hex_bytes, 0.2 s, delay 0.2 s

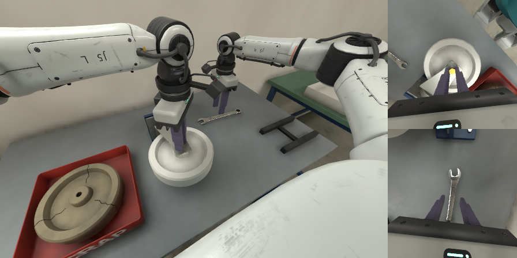R 114 389 519, -1 100 0, -35 0 94, 48. L -38 320 256, 0 100 0, -24 0 -97, 18. Base. Head -29 46. Camera 451, 0 71 70, 100 0 0

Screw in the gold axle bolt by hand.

800800800800800800A07800800800801805DB7FF9800800800800800
